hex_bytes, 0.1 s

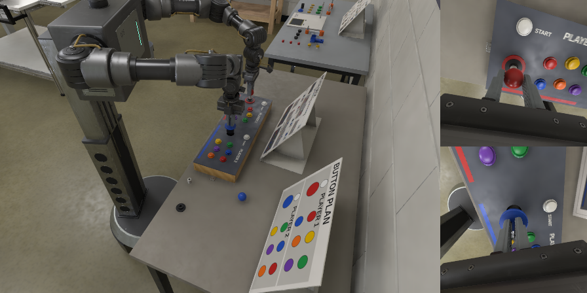R 39 789 945, 0 100 0, 93 0 -37, 8. L 149 793 1201, 0 100 0, -38 0 -93, 32. Base. Camera 907, -1 70 71, 100 1 0

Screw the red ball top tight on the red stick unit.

800800800800800800FF37FF7FA808803800946FFF800800800
